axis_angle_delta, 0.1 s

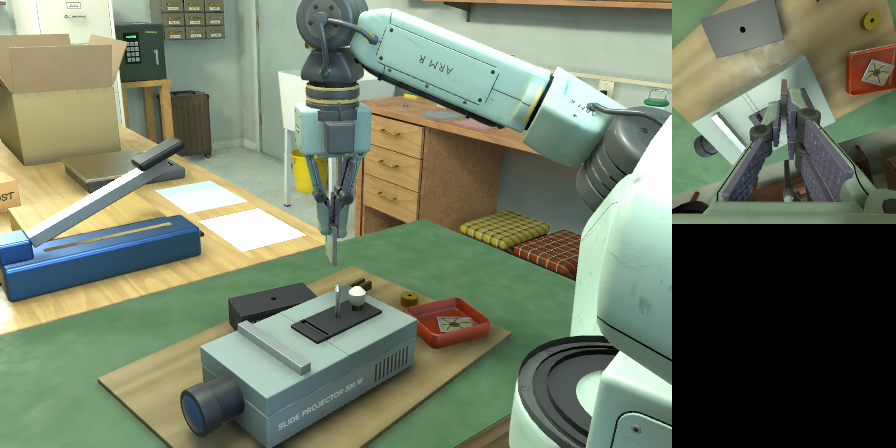R 646 -212 197, 0 -1 -100, -58 -82 0, 5. Base. Camera 173 327 471, 61 -71 -36, -75 -66 2

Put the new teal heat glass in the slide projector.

position: -1.7 3.2 0.3; rotation: 0.06 0.04 1.00 10.0; gripper: 0.0
base: 0.0 0.0 0.0
